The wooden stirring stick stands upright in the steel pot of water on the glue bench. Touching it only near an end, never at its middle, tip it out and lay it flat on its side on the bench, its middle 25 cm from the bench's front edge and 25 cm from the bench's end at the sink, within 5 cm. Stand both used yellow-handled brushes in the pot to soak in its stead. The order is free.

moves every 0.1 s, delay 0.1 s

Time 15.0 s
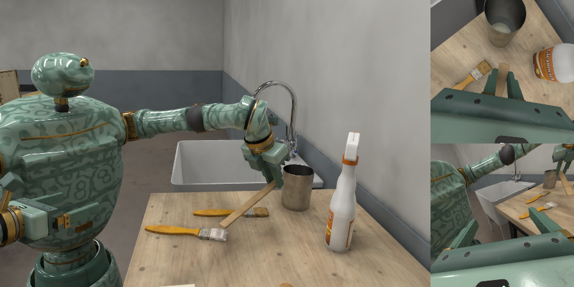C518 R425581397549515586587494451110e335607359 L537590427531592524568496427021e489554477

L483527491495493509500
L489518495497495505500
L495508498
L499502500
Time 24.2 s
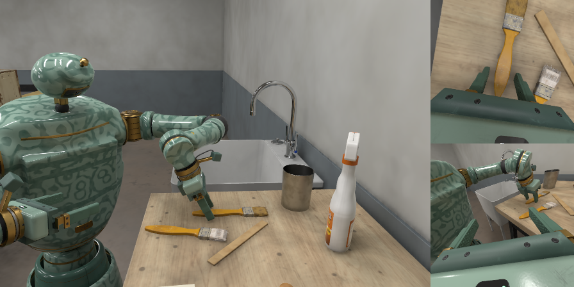C518 R425581397549515586587494451110e335607359 L498612438541591502506500400053e500566504

hold
L500501500500500500460
L500501500500500500460
L500501500501500500460
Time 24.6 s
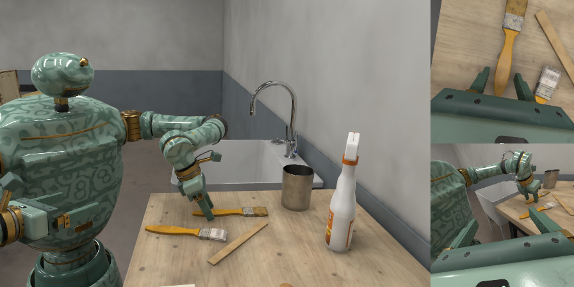C518 R425581397549515586587494451110e335607359 L498612437542591502506499400039e500567504

L500501502501500500469
L500500502
L500492502500500501500
L500481502498498502500e500491503
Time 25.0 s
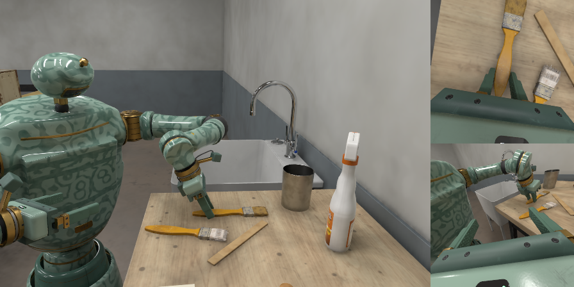C518 R425581397549515586587494451110e335607359 L498612438541591502506500400032e500566504

L499471502495495503500
L499466504493492504500
L499464505491490506500
L500465506489488508500
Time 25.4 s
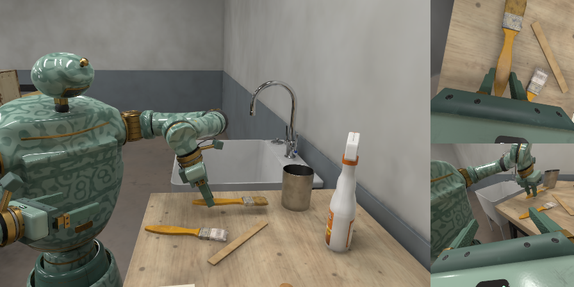C518 R425581397549515586587494451110e335607359 L498600439536593498515492401032e500558508

L502465506488487508500
L504465506489487508500
L505466506489487508500
L507467506488487508500
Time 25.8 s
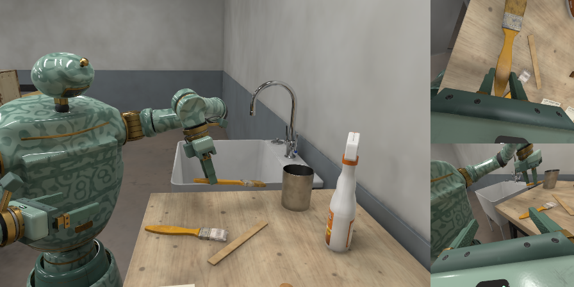C518 R425581397549515586587494451110e335607359 L499587441527596489532480407032e500553515

L510467507488486507500
L512467507488487507500
L513468506488487508500
L515469506488487508500
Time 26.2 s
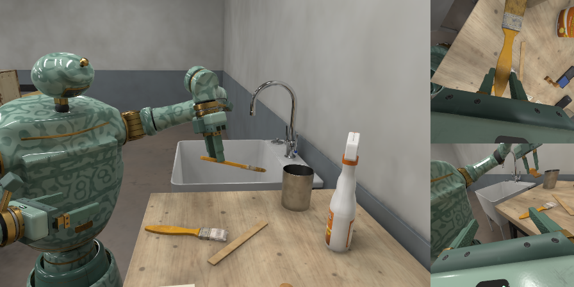C518 R425581397549515586587494451110e335607359 L503571444518595475554469422032e499549524

L517470506488487508500
L519471506488487508500
L521471506489487507500
L522472506488487507500
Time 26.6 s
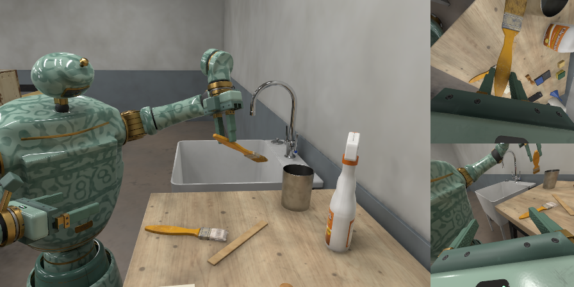C518 R425581397549515586587494451110e335607359 L511558446513591461572465440032e498547528

L523474506488487507500
L525475506488487508500
L527476505488486508500
L528478505488486507500
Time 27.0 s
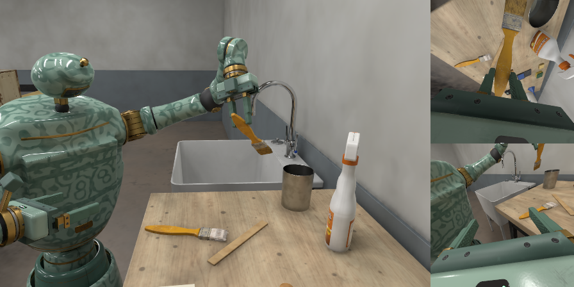C518 R425581397549515586587494451110e335607359 L522547449511585448586466462032e497546530

L529479504488487507500
L531481504488487508500
L532483503488487508500
L533485503488486507500
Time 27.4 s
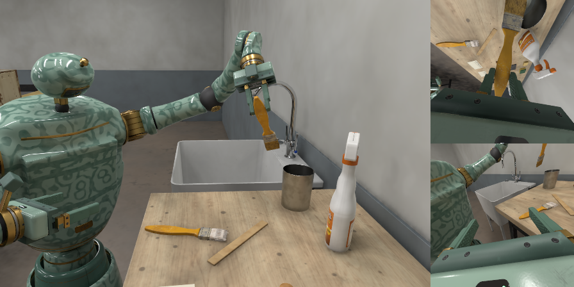C518 R425581397549515586587494451110e335607359 L535539451512576436595472485032e497545529

L534488502488486507500
L534491500488487507500
L535495498488487507500
L534499495488486507500
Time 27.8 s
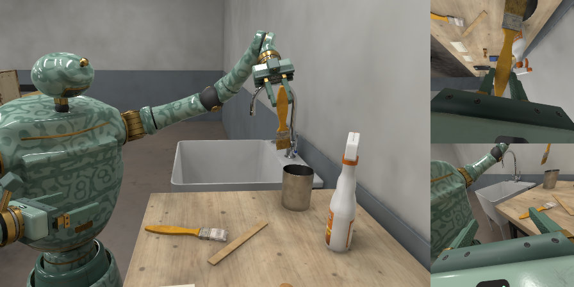C518 R425581397549515586587494451110e335607359 L550535451517566427598483508032e498545526

L530506492488487507500
L525511491489488507500
L517512491492490505500
L510509493494493504500
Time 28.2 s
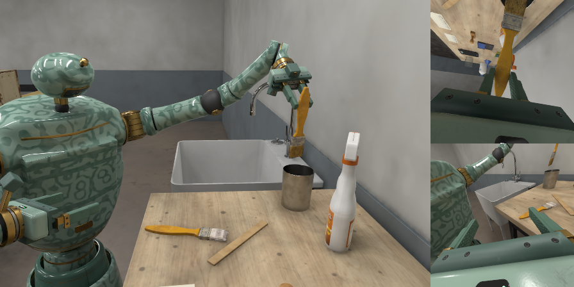C518 R425581397549515586587494451110e335607359 L562538448525556421596497528032e499550524

L504505496
hold
hold
hold
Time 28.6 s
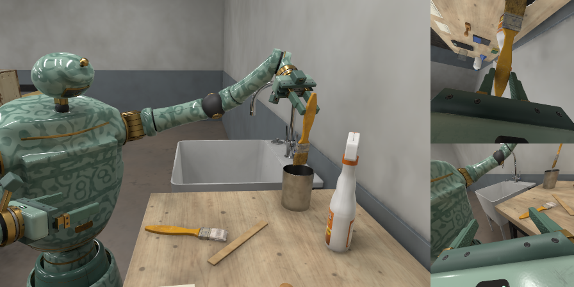C518 R425581397549515586587494451110e335607359 L564540447527553420595500532032e499551524

hold
L499499500
hold
L498499500
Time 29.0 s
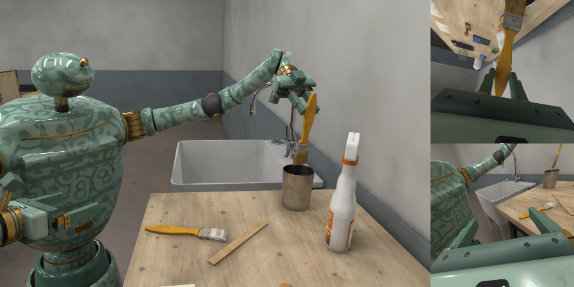C518 R425581397549515586587494451110e335607359 L564540447527553420595500532032e499551524

hold
hold
hold
L500511500
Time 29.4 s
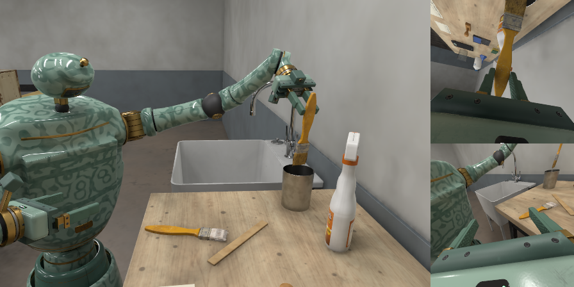C518 R425581397549515586587494451110e335607359 L564540447527553420595500532032e499551524

L500525499500499499500
L501538498
L501544498500499500500
L500545497500499500500
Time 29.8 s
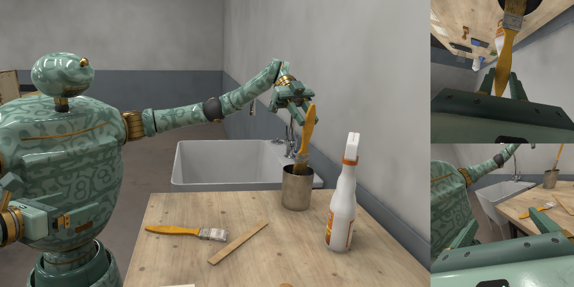C518 R425581397549515586587494451110e335607359 L564552446529553420594499533032e500560530

L500543497500499499500
L500534498
L500525499500499500500
L500515499
